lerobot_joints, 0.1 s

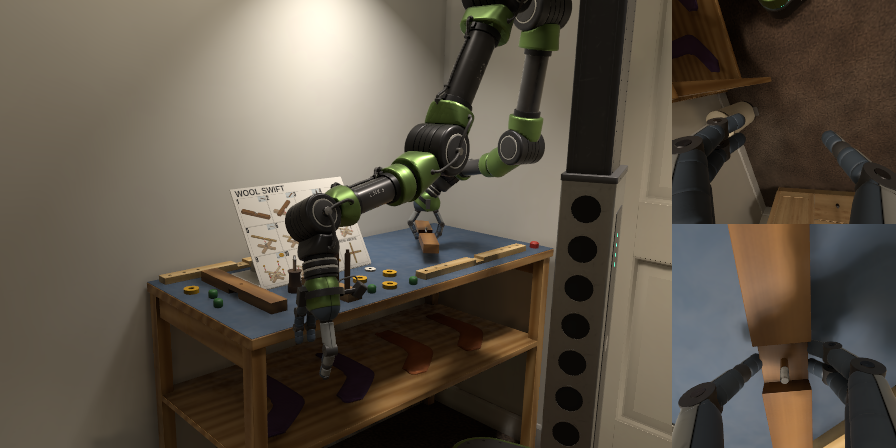R joints 33 0 78 39 -62 106, 452 -390 852, 0 0 -100, -89 -45 0, 43, tips 0 -30 145, 12 30 146, -12 30 146. L joints 72 23 57 -25 -72 -104, 228 724 899, 20 -14 -97, -76 60 -24, 84, tips 0 51 146, 12 -50 147, -12 -50 147. Torso joints 816. Base. Camera -298 1596 1351, 48 -85 -21, -87 -49 0
{"right_j1.pos": 33.2, "right_j2.pos": 0.5, "right_j3.pos": 77.6, "right_j4.pos": 39.1, "right_j5.pos": -61.7, "right_j6.pos": 106.3, "right_grip.pos": 34, "right_thumb_x.pos": 0.0, "right_thumb_y.pos": -30.3, "right_thumb_z.pos": 144.5, "right_index_x.pos": 11.5, "right_index_y.pos": 30.1, "right_index_z.pos": 146.4, "right_middle_x.pos": -11.5, "right_middle_y.pos": 30.0, "right_middle_z.pos": 146.5, "left_j1.pos": 72.2, "left_j2.pos": 23.4, "left_j3.pos": 56.8, "left_j4.pos": -25.5, "left_j5.pos": -71.6, "left_j6.pos": -103.9, "left_grip.pos": 66, "left_thumb_x.pos": 0.0, "left_thumb_y.pos": 50.9, "left_thumb_z.pos": 146.0, "left_index_x.pos": 11.5, "left_index_y.pos": -50.0, "left_index_z.pos": 147.0, "left_middle_x.pos": -11.5, "left_middle_y.pos": -50.0, "left_middle_z.pos": 147.0, "t1.pos": 815.9, "forward.pos": 0.0, "left.pos": 0.0, "turn_left.pos": 0.0}

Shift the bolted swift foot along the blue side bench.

{"right_j1.pos": 33.7, "right_j2.pos": 0.0, "right_j3.pos": 76.2, "right_j4.pos": 40.7, "right_j5.pos": -64.0, "right_j6.pos": 99.7, "right_grip.pos": 22, "right_thumb_x.pos": 0.0, "right_thumb_y.pos": 3.8, "right_thumb_z.pos": 130.4, "right_index_x.pos": 11.5, "right_index_y.pos": 2.0, "right_index_z.pos": 137.4, "right_middle_x.pos": -11.5, "right_middle_y.pos": 2.0, "right_middle_z.pos": 137.5, "left_j1.pos": 72.2, "left_j2.pos": 23.3, "left_j3.pos": 56.9, "left_j4.pos": -25.6, "left_j5.pos": -71.5, "left_j6.pos": -103.9, "left_grip.pos": 67, "left_thumb_x.pos": 0.0, "left_thumb_y.pos": 51.2, "left_thumb_z.pos": 146.0, "left_index_x.pos": 11.5, "left_index_y.pos": -50.4, "left_index_z.pos": 147.0, "left_middle_x.pos": -11.5, "left_middle_y.pos": -50.4, "left_middle_z.pos": 147.0, "t1.pos": 816.0, "forward.pos": 0.1, "left.pos": 0.0, "turn_left.pos": 0.0}
